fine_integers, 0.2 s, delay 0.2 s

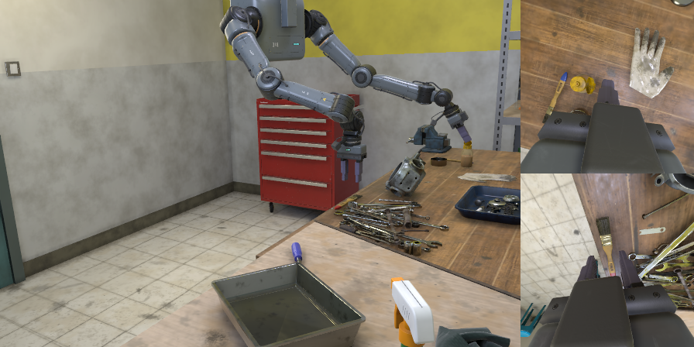R 546 -187 868, 0 0 -100, 99 12 0, 43. L 691 481 919, 45 21 -87, 29 -95 -8, 0. Base. Camera 1503 -1610 1317, -69 69 -24, 71 70 -4
54636,-18678,86802,-20776,-23528,-62,4254,69074,48065,91941,-28679,-3976,-7443,0,0,0,0

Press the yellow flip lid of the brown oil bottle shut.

54602,-18673,86786,-20774,-23523,-59,4254,68537,50126,92687,-28680,-3955,-7444,0,-6,3,0
